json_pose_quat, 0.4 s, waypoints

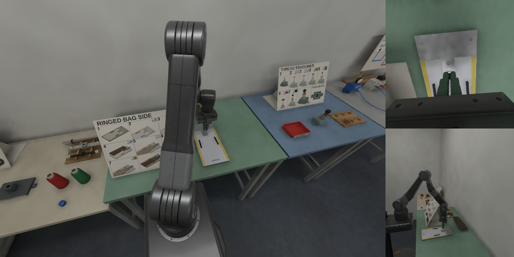R 487 -245 63, 0 0 -100, 0 -100 0, 4. Base. Head -14 47. Camera -91 -21 721, 66 -16 -73, -24 -97 0
{"arm": {"position": [0.487, -0.245, 0.063], "rotation": [0.000, -1.000, -0.001, 0.000], "gripper": 0.004}, "base": [0.000, 0.000, 0.000], "head": [-0.244, 0.821]}

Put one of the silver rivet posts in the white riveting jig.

{"arm": {"position": [0.486, -0.243, 0.063], "rotation": [0.001, -1.000, 0.005, 0.001], "gripper": 0.000}, "head": [-0.245, 0.820]}
